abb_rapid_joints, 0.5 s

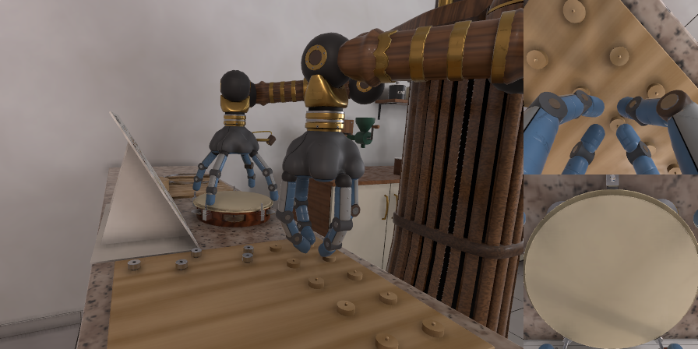R joints 44 86 -94 116 85 -88 28, 602 -138 937, 0 0 -100, 71 70 0, 195, tips 0 -120 172, 119 -1 173, 0 119 173, -120 0 173. L joints 58 83 -92 121 83 -92 62, 582 246 936, 0 0 -100, -100 2 0, 28, tips 0 24 179, 24 0 179, 0 -24 179, -23 0 179. Torso joints 293. Base. Camera 864 655 1121, -39 -91 -16, -92 39 3
T_ROB_R: MoveAbsJ [43.7,86.3,-93.9,115.6,84.8,-88.0,27.8], vmax, fine, tool0;
T_ROB_R: g_MoveTo 195.4;
T_ROB_R: Set_thumb [0.0,-120.2,172.0];
T_ROB_R: Set_index [118.8,-0.6,173.3];
T_ROB_R: Set_middle [0.1,119.2,173.2];
T_ROB_R: Set_ring [-119.7,-0.2,173.1];
T_ROB_L: MoveAbsJ [57.7,82.9,-92.2,120.5,82.6,-91.7,61.8], vmax, fine, tool0;
T_ROB_L: g_MoveTo 27.8;
T_ROB_L: Set_thumb [0.0,23.8,178.8];
T_ROB_L: Set_index [23.7,0.0,179.0];
T_ROB_L: Set_middle [0.0,-23.6,178.9];
T_ROB_L: Set_ring [-23.1,0.0,179.0];
Set_torso [293.3];
Set_base [0.0,0.0,0.0];

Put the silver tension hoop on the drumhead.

T_ROB_R: MoveAbsJ [53.8,88.0,-92.4,116.6,87.0,-88.6,25.1], vmax, fine, tool0;
T_ROB_R: Set_thumb [0.0,-131.0,163.8];
T_ROB_R: Set_index [131.2,-0.6,164.8];
T_ROB_R: Set_middle [0.1,130.4,164.7];
T_ROB_R: Set_ring [-130.9,-0.2,164.5];
T_ROB_L: MoveAbsJ [57.7,82.9,-92.1,120.5,82.7,-91.7,61.8], vmax, fine, tool0;
T_ROB_L: g_MoveTo 27.6;
T_ROB_L: Set_thumb [0.0,23.5,179.6];
T_ROB_L: Set_index [23.3,0.0,179.2];
T_ROB_L: Set_middle [0.0,-23.6,179.3];
T_ROB_L: Set_ring [-23.4,-0.1,179.1];
